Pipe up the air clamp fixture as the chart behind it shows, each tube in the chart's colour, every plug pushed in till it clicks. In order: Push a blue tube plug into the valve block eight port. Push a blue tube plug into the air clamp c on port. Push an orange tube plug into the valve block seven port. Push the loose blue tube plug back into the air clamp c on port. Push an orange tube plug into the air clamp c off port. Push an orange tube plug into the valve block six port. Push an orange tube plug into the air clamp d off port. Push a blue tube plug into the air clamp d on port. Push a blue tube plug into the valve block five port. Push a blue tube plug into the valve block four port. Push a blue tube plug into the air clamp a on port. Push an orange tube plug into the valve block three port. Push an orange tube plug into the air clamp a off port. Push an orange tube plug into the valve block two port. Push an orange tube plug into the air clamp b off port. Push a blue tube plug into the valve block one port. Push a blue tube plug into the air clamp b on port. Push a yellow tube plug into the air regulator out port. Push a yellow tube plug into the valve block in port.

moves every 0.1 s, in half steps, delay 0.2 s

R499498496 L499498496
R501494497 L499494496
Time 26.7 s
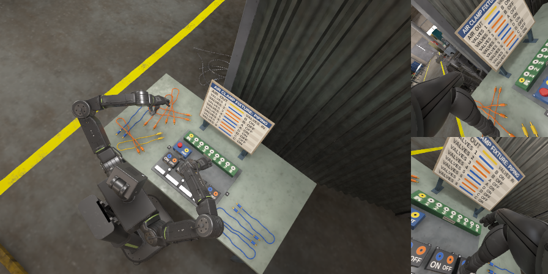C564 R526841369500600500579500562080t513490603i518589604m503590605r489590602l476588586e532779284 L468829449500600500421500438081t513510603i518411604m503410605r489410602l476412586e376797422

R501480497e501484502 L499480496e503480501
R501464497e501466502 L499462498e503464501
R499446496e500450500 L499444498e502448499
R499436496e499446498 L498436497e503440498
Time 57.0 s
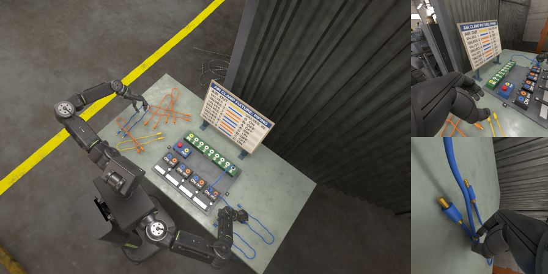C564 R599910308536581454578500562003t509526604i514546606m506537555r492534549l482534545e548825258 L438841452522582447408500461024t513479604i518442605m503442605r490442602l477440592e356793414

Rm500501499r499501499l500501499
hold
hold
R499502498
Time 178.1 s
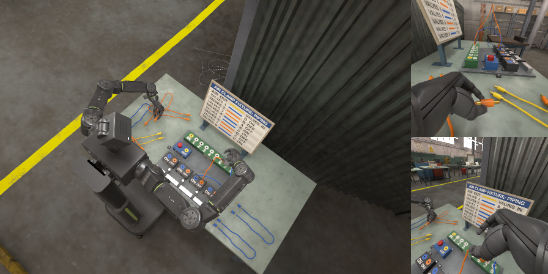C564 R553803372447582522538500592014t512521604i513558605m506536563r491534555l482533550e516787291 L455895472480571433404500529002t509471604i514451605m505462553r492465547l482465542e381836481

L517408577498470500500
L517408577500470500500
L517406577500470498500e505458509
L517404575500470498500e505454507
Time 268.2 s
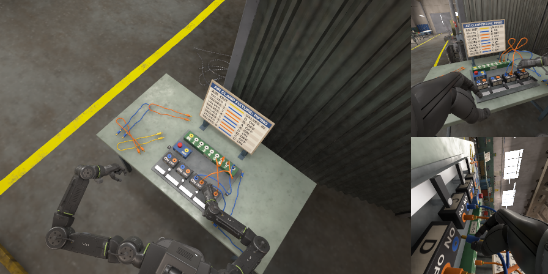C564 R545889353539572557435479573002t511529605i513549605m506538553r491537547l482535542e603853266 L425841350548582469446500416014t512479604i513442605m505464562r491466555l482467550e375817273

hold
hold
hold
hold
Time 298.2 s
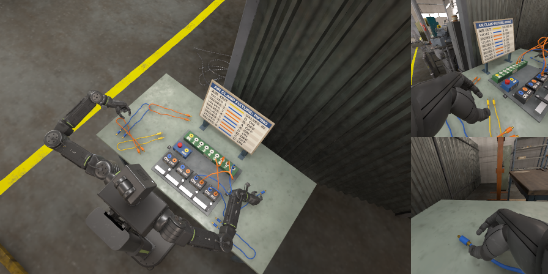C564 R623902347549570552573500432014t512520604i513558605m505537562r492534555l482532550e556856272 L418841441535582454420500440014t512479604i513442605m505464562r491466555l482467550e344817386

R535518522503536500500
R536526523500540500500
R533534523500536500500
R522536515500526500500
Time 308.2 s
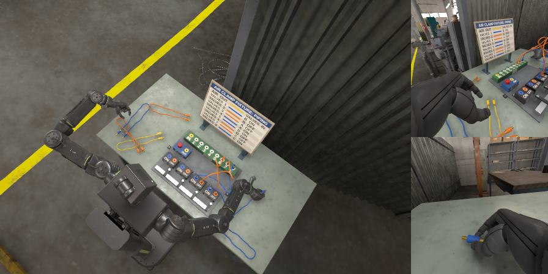C564 R633908352561570536552497415002t512529604i513549605m505538553r492535547l482535543e553860296 L417841441535582454420500440014t512479604i513442605m505464562r491466555l482467550e344817386

R532406467466458512500e543442434
R509390459472460526500e542434418
R487372452480464536500e539424413
R466362449487468546500e537408414
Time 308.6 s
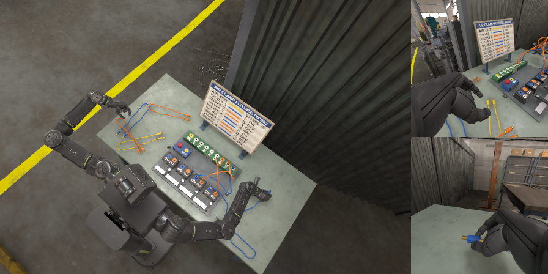C564 R638898349553578534567487427002t512529604i513549605m505538553r492535547l482535543e559853287 L418841441535582454420500440014t512479604i513442605m505464562r491466555l482467550e344817386

R451360453492472553500e539368418
R441370458493474548500e535346428
R435384461491476544500e525336441
R430396467491478536500e508352447 Le500500503
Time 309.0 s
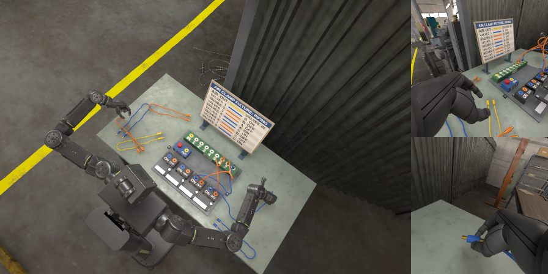C564 R634875341526591533583497445002t512529604i513549605m505538552r492535547l482535543e566838273 L418841441535582454420500440014t512479604i513442605m505464562r491466555l482467550e344817386

R424402475491476527500e497370456 Le500500503
R416406487492474517500e488388464
R404404500492470506500e482396467
R389404513493464496500e478400471
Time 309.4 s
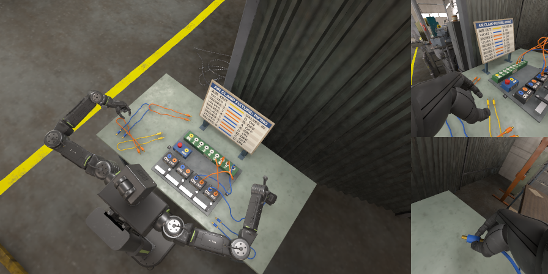C564 R623857337503595530590511457002t512529604i513549605m505538552r492535547l482535543e569813264 L418841441534582454420500440014t512479604i513442605m505464562r491466555l482467550e344817386

R379402520495462487500e474406475
R372402525497460483500e471410478
R371402526497460480500e471418487
R371402529498458479500e470420494
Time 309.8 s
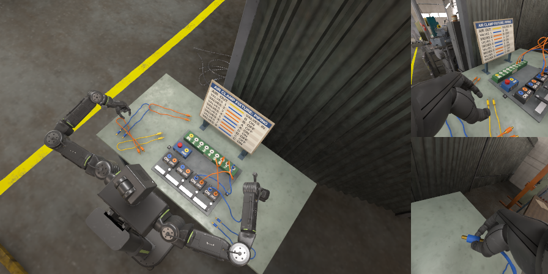C564 R605842338498596527596509475002t512529604i513549605m505538552r492535547l482535543e565797258 L418841441534582454420500440014t512479604i513442605m505464562r491466555l482467550e344817386

R372404531499458477500e470424497
R371404532502458477500e469428501
R368408535501456482500
R367416539498454487500
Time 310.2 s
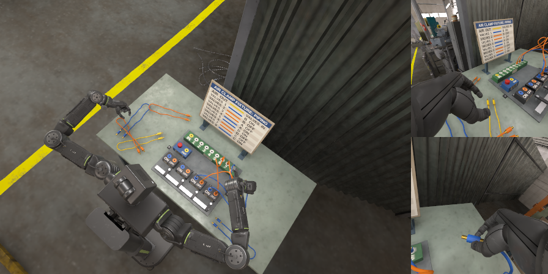C564 R584826344504596526600496498002t512529604i513549605m505538552r492535547l482535543e561784256 L418841441534582454420500440014t512479604i513442605m505464562r491466555l482467550e344817386

R368434546490450496500
R376454553480450503500
R388478557471452511500
R401496558464454515500
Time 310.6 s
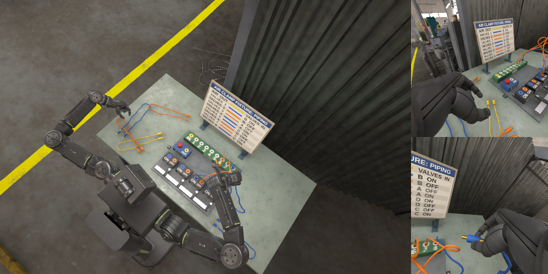C564 R563812350506596526596488524002t512529604i513549605m505538552r492535547l482535543e556773259 L417841441534582454420500440014t512479604i513442605m505464562r491466555l482467550e344817386

R410510558458454518500e476444595
R415516558457454517500e473450604
R418522560455454513500e472458614
R423528564456454505500e471470624
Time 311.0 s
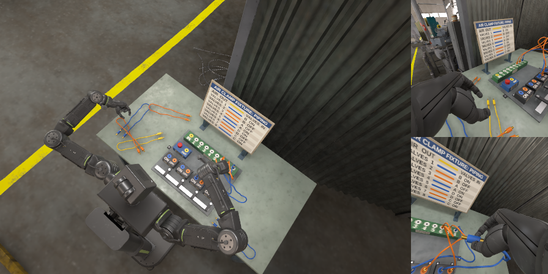C564 R545811359495600507587501549002t511529604i513549605m505538552r492535547l482535543e552762272 L418841441534582454420500440014t512479604i513442605m505464562r491466555l482467550e344817386

R437550573457454496500e461476637
R454574583463454484500e456488646
R479598590471458473500e453504648
R498616592482464464500e456520646
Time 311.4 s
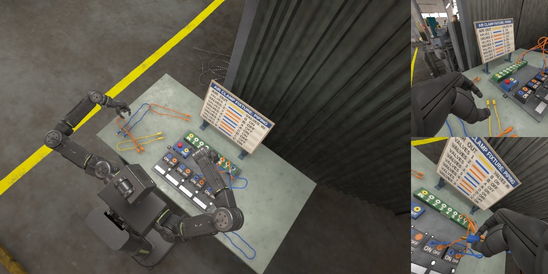C564 R533815369493597479571520567002t511529604i513549605m505538552r492535547l482535543e547756292 L417841441534582454420500440014t512479604i513442605m505464562r491466555l482467550e344817386

R517626590492470456500e456534640
R527630588497474453500e468560635
R531632587501478452500e470580631
R534632587501480452500
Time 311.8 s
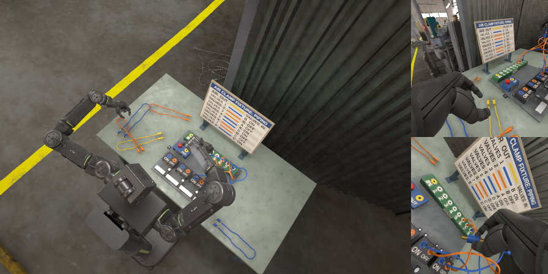C564 R532833384516592465559519578002t511529604i513549605m505538552r492535547l482535543e540758315 L417841441535582454420500440014t512479604i513442605m505464562r491466555l482467550e344817386

R535634585504480452500e471610615
R536634584506480453500e476628604
R543636574504478457500e494646582
R551636559502476463500e509654558
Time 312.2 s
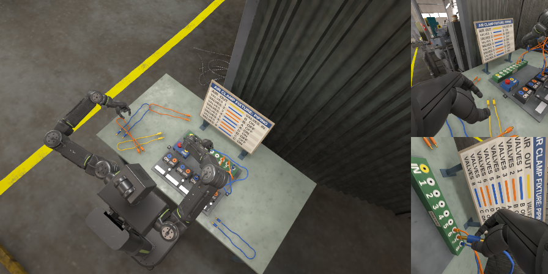C564 R538851396540585466554508584002t511529604i513549605m505538552r492535547l482535543e535772336 L417841441534582454420500440014t512479604i513442605m505464562r491466555l482467550e344817386

R559626537498474473500e528640526
R563608512495474485500e544616497
R558584497493476493500e550590479
R546562492494480497500t506528487r499501500e545572476
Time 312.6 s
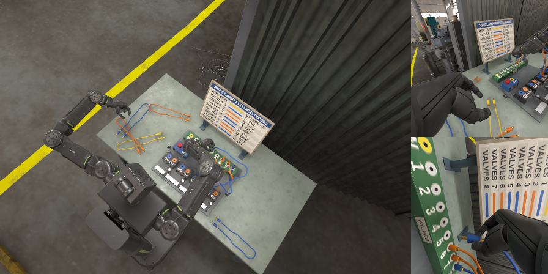C564 R548876409564572473543497590002t511529604i513549605m505538552r492535547l482535543e536795347 L417841441535582454420500440014t512479604i513442605m505464562r491466555l482467550e344817386

R529540492496486499500e531546479
R515520495e515528490
hold
R501500499
